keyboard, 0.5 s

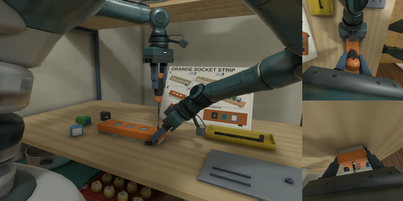R 31 251 619, -61 73 30, -44 0 -90, 78. L 27 72 621, 2 100 0, -63 1 -78, 33. Base. Camera 281, 0 20 98, 100 -1 0

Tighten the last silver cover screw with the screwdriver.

R> x10 L> f4 w1 e55 x33
